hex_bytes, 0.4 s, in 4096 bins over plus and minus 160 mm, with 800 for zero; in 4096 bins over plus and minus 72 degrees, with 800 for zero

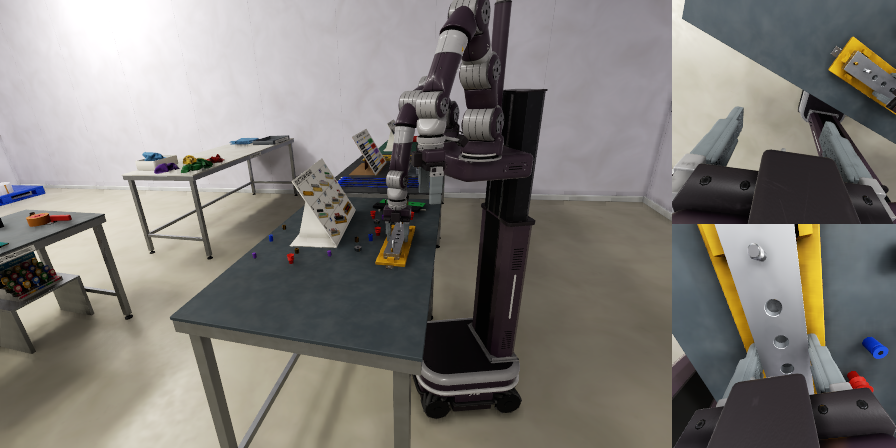R 194 539 1193, 0 100 0, -95 0 31, 54. L 231 280 892, 0 100 0, -3 0 100, 94. Base. Camera 569, -3 36 93, 100 7 0

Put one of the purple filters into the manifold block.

7FA8048268008018004C7800800800800800800000800800800
